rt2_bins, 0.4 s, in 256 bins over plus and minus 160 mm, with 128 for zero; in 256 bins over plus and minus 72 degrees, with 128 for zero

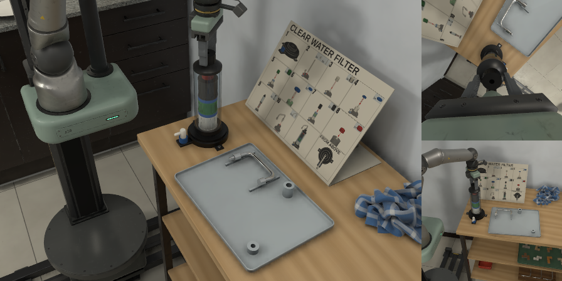R 330 351 275, 0 0 -100, 67 -74 0, 54. Base. Camera 1289 -148 906, -67 35 -65, 47 88 0

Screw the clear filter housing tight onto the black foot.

0 128 128 128 128 128 128 175 128 128 128
